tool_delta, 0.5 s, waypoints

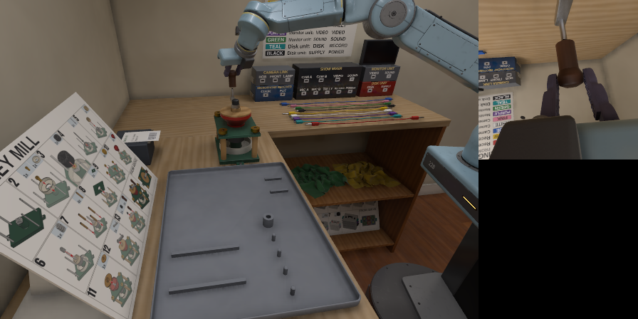R -8 203 925, -28 80 53, -89 0 -46, 30. Camera 451, 0 50 86, 100 0 0

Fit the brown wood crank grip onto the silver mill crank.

R505500507500502500497
